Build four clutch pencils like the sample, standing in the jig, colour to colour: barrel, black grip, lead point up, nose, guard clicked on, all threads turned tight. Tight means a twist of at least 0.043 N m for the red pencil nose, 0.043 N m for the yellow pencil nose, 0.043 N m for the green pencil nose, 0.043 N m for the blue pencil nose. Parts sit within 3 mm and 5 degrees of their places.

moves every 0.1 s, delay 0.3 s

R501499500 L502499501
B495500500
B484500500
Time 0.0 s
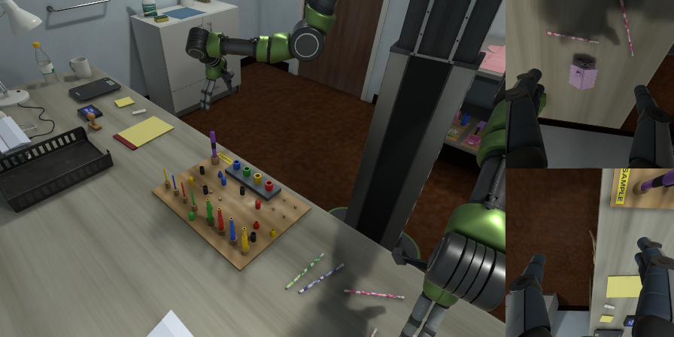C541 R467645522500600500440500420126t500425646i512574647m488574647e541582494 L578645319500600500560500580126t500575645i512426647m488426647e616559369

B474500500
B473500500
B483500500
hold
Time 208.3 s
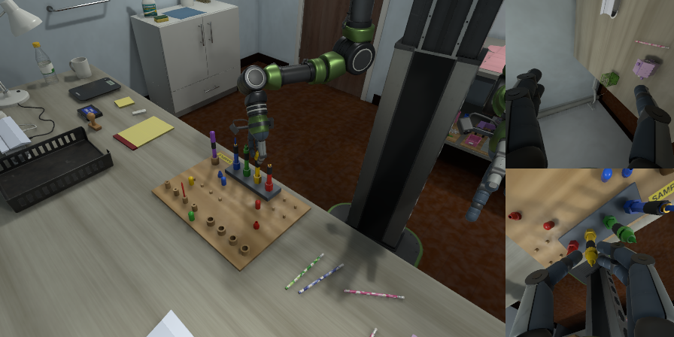C541 R504658449499600501462499592020t500481645i512518646m488518646e579596499 L593593337449551431531586541126t500575645i512426647m488426647e659596427

R501499501501518499500t500505500i500496500m500495500
R500500501500549500500t500505500i500496500m500495500
R501500501500568501500t500499500i500496500m500499500
R501500501500575501500t500502499i500499500m500498499
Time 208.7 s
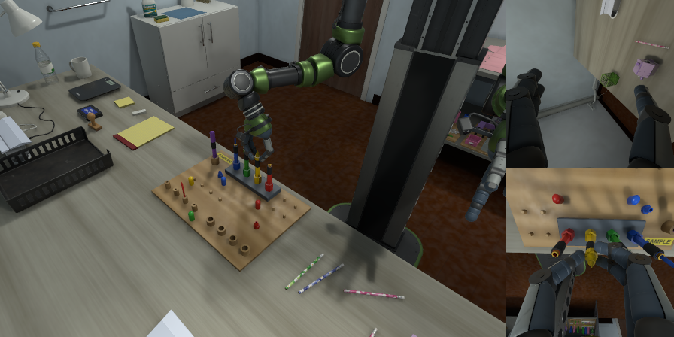C541 R504658449500600500421500562012t500485645i512514646m488514647e569596495 L593593337449551431531586541126t500575645i512426647m488426647e659596427

R501500500500576501500t500506497i500499499m500496498
R501500500499575501500t500510496i500499499m500492497
R501500500499570502500
R501499500499564503500i500498499
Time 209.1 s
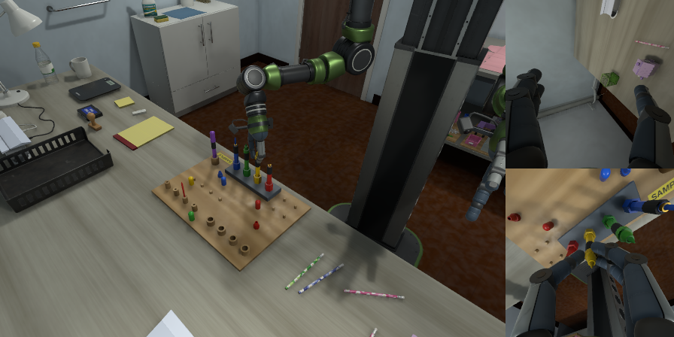C541 R504658450500600501485499599009t500486646i512510646m488514647e578596499 L593592337449551431531586541126t500575645i512426647m488426647e659596427

R500499500499551503500
R500499499499531502500t500507498m500491497
Ri500502501m500490496
R501499500500504501500
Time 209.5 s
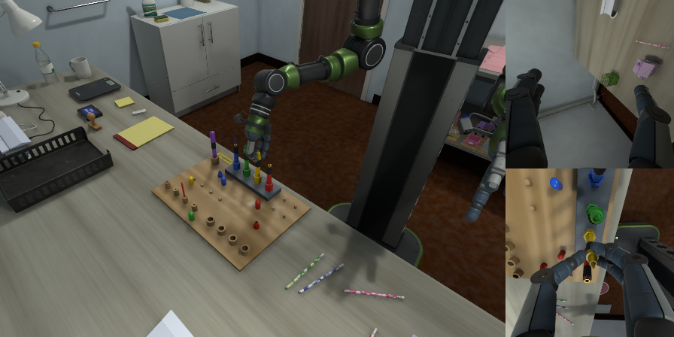C541 R504658450501600501561499579006t500488645i512509645m488514647e588594504 L593593337449551431531586541126t500575645i512426647m488426647e659596427

hold
hold
hold
Rt500503499i500502501m500494498
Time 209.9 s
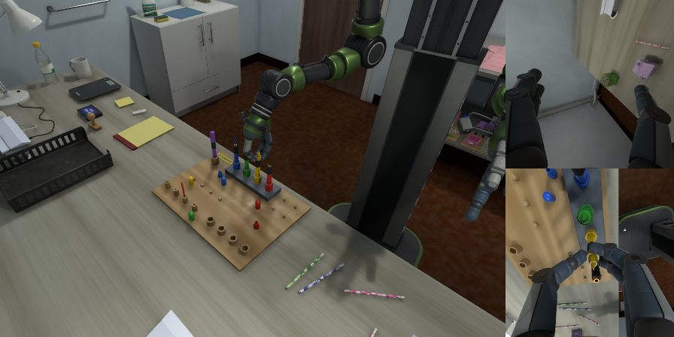C541 R503658450500600500575500567005t500489645i512508645m488514647e589594506 L593592337449551431531586541126t500575645i512426647m488426647e659596427

Rt500501500i500501500m500499500
R502499500500499500500t500499500i500502500m500501500
Rt500497500i500503500m500502500
Rt500496499i500505500m500503499
Rt500493500i500509501m500505499
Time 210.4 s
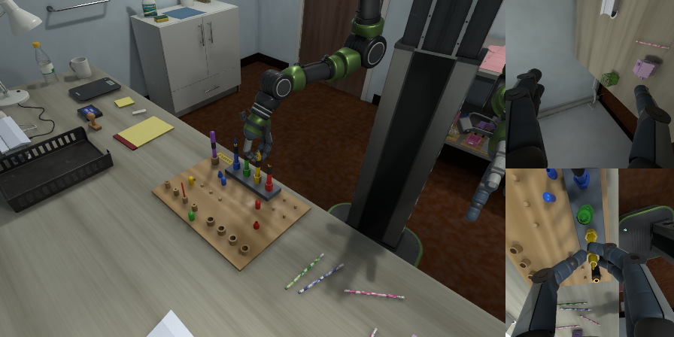C541 R503658449499600500575501566006t500488645i512508645m488515647e590594507 L593592337449551431531586541126t500575645i512426647m488426647e659596427

Ri500512502m500505499
Ri500512503m500503500
Rt500498500i500506502m500499500
Ri500501501
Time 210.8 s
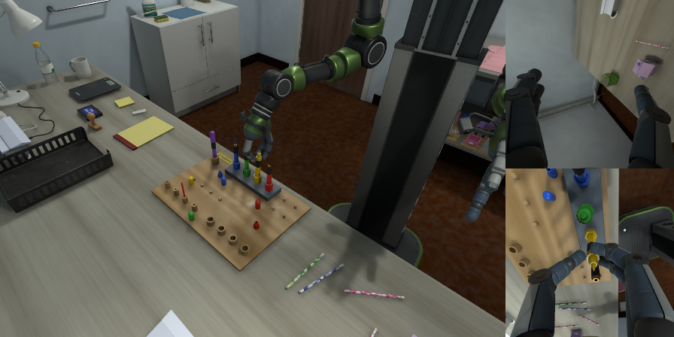C541 R503658449499600500574501567013t500484645i512511644m488519647e590594507 L593593337449551431531586541126t500575645i512426647m488426647e659596427

R500498501i500499500
R500490501
R500479501
R498469500
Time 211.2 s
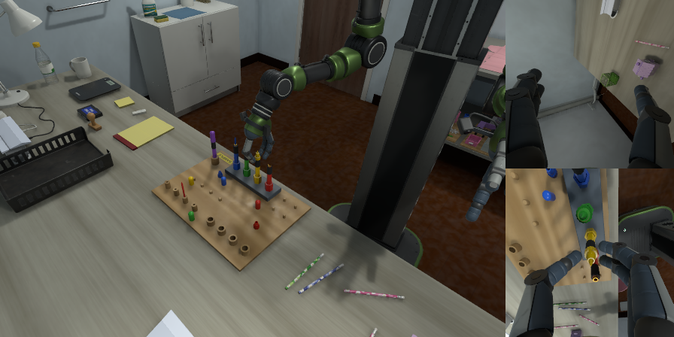C541 R504658449499600500574501567023t500480645i512521647m488520647e590594507 L593593337449551431531586541126t500575645i512426647m488426647e659596427

R494465499500499500500
R480467494500495500500
R466473490500490500500t500504500i500496500m500496500
R452481485500487499500t500502499i500497499m500498499
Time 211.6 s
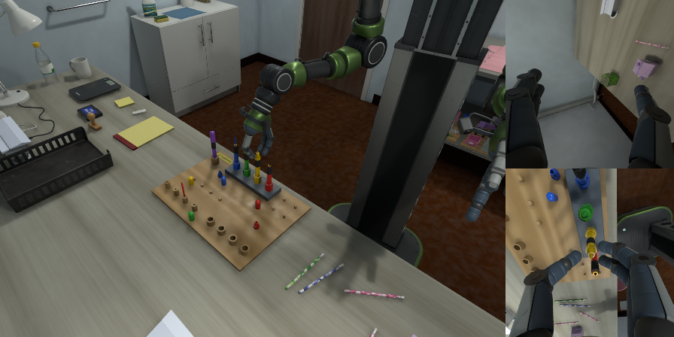C541 R503653449499600500574501567023t500480645i512520647m488519647e590594507 L593593337449551431531586541126t500575645i512426647m488426647e659596427

R444489483500485499500t500502500i500497500m500497500
R439496482500484500500t500502500i500498500
R439502482500483500500t500505499i500496499m500496499
R440507482500483500500t500500501i500499500m500499500
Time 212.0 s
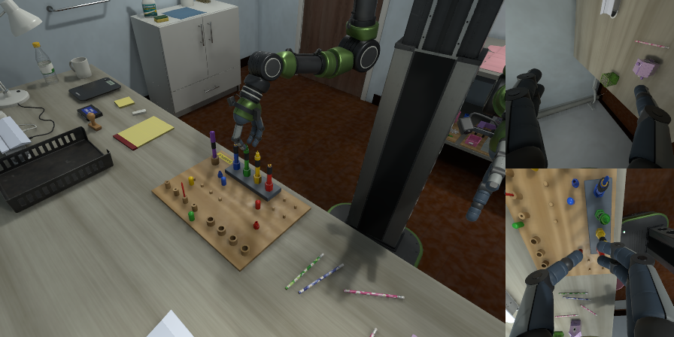C541 R494643446499600500568501573018t500482645i512518647m488517647e581595501 L593593337449551431531586541126t500575645i512426647m488426647e659596426

R441511482499484500500t500503499i500497499m500497499
R442517482499484500500t500498501i500501501m500501501
R444522483499485501500
R451530485500486501500
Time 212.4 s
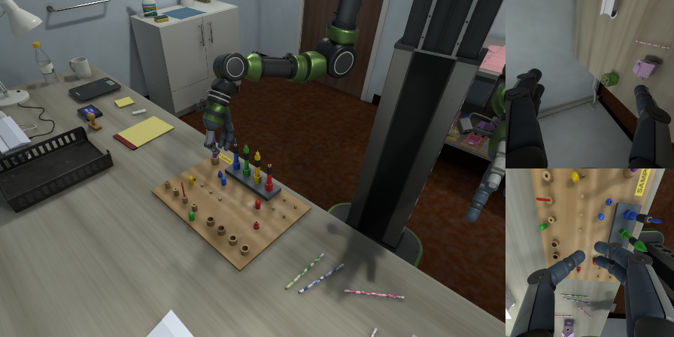C541 R473643440500600500552500585013t500485645i512515646m488515646e560595490 L593593337449551431531586541126t500575645i512426647m488426647e659596427

R459535488500489501500
R474535492500492500500
R486529496
R496518499
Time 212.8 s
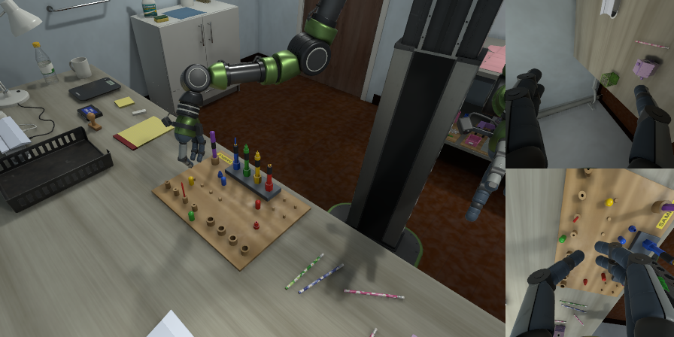C541 R453651433500600500536500593015t500483645i512516647m488515647e539588483 L593593337449551431531586541126t500575645i512426647m488426647e659596427

hold
hold
hold
hold
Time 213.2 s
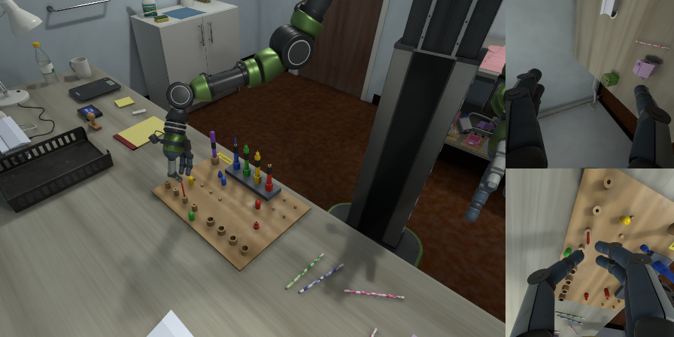C541 R446662431501600500529500596015t500483646i512516647m488515647e528582479 L592593337449551431531586541126t500575645i512426647m488426647e659596427

hold
hold
R501498500
hold
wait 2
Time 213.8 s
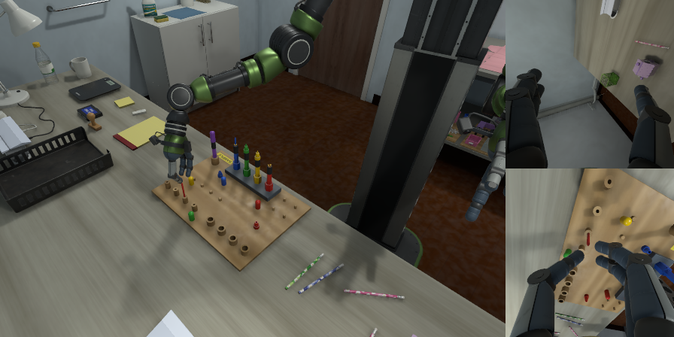C541 R446662431500600500530500596015t500483646i512516647m488515647e528582479 L593593337449551431531586541126t500575645i512426647m488426647e659596427

R502508499499499501500
R502517498
R502522499
R501519500
R501514500
R501508500
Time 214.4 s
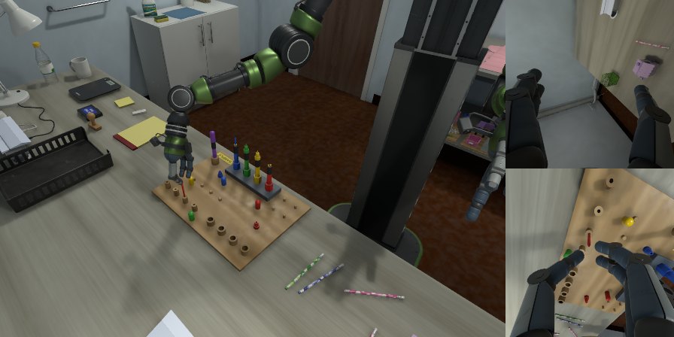C541 R446664431500600499529501596015t500483646i512516647m488515647e527581478 L593592337449551431531586541126t500575645i512426647m488426647e659596427

R501503500
hold
hold
Rt500504500i500495500m500495500
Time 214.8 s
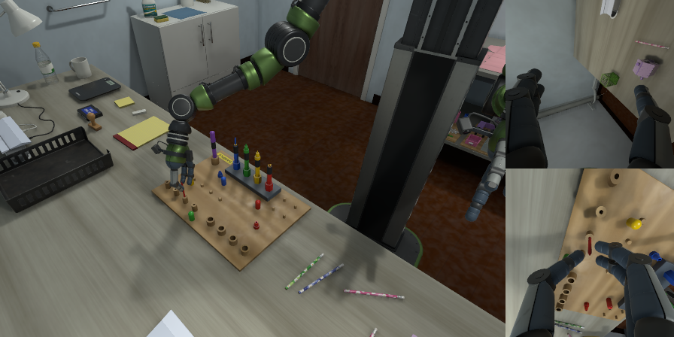C541 R446670430500600499529501596015t500483646i512516647m488515647e524579477 L593593337449551431531586541126t500575645i512426647m488426647e659596427

Rt500505500i500494500
Rt500505500i500494500m500494500
Rt500505500i500494500m500494500
Rt500505500i500494500m500494500
Rt500505500i500494500m500494500
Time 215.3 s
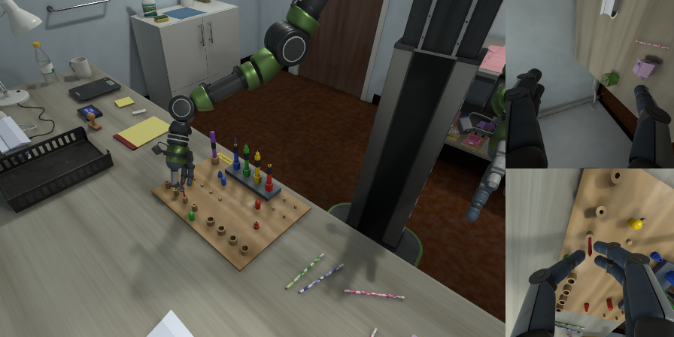C541 R446671430500600499529501596009t500486646i512513647m488513647e524579477 L593592337449551431531586541126t500575645i512426647m488426647e659596427

Rt500501499i500498499m500498499
R502496501t500503498i500497497m500498498
R502492501
R501485501t500505499i500495499m500498500
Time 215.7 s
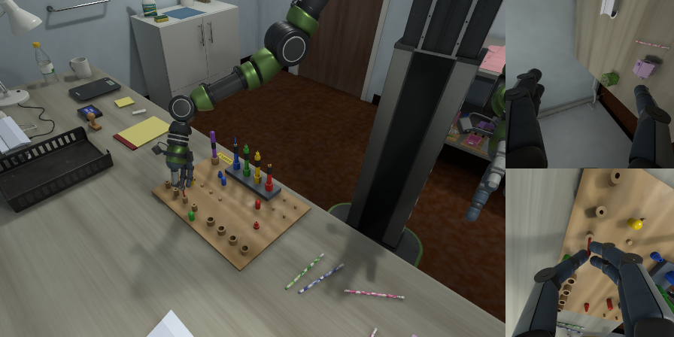C541 R446671430500600499529501596000t500491646i512507648m488506647e524579477 L593592337449551431531586541126t500575645i512426647m488426647e659596427

R501479500t500504499i500495499m500498500
R501475500
R501476500
R501483500
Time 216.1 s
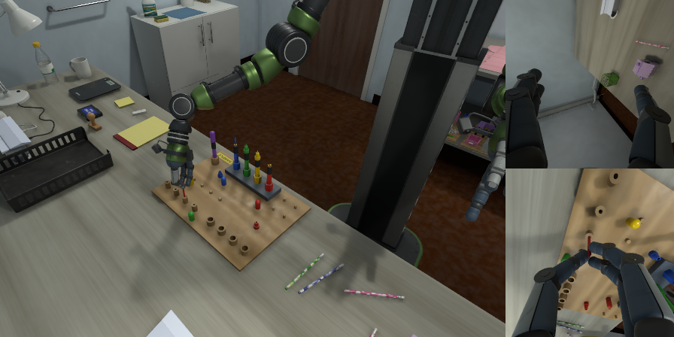C541 R446669430500600499529501596000t500492645i512508647m488504645e526580478 L593593337449551431531586541126t500575645i512426647m488426647e659596427

hold
hold
hold
R506489501
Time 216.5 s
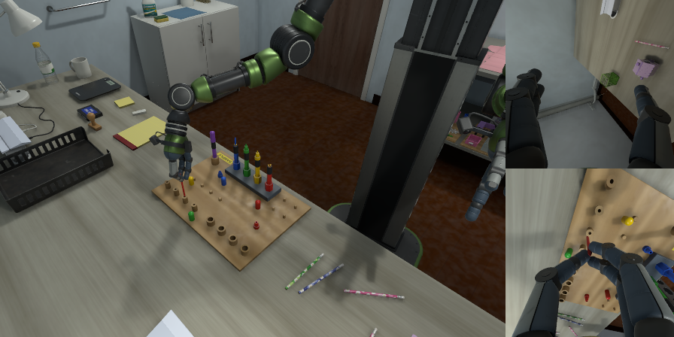C541 R446661430499600499529501596000t500492645i512507647m488503646e528582479 L593592337449551431531586541126t500575645i512426647m488426647e659596427

R513479502
R528470504501500501500
R541467506502500501500
R553468507
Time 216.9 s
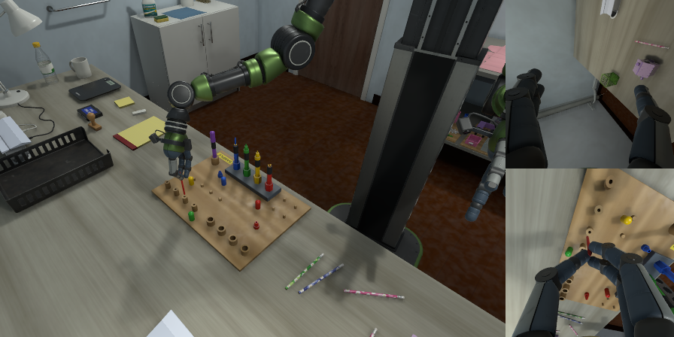C541 R446659430500600499529501596000t500492645i512507647m488503646e529582479 L592593337449551431531586541126t500575645i512426647m488426647e659596427

R559470508502500500500
R563473509503500500500
R564476508503500500500
R564479509503501501500
